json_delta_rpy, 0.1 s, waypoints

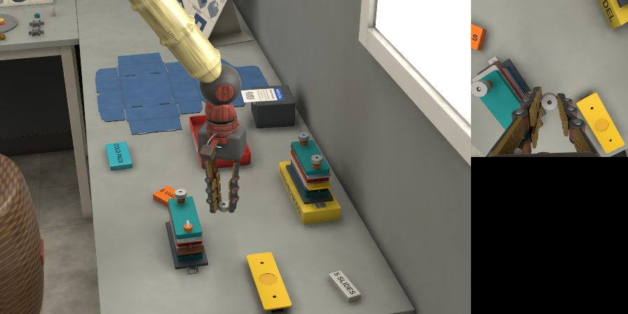R 595 8 116, 0 0 -100, 88 -48 1, 25. Base. Camera 361 -1373 1059, 16 84 -51, 98 -19 -1

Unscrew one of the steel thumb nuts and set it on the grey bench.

{"arm": {"position": {"x": 5.5, "y": 2.3, "z": -54.6}, "rotation": {"roll": 0.6, "pitch": 0.0, "yaw": -48.3}, "grip": 0.14}, "base": {"forward": 0.4, "left": -0.3, "turn_left": 0.0}}
